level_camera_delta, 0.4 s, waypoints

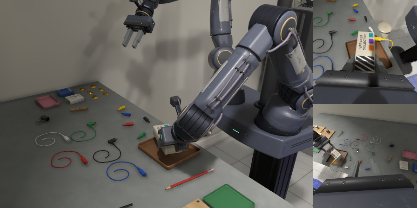R -98 260 1098, -36 69 -63, -86 2 51, 34. L 52 493 767, -21 71 67, 96 2 28, 56. Camera 553, 1 42 91, 100 -2 0

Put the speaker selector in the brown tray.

R500500500 L500505501500500500490
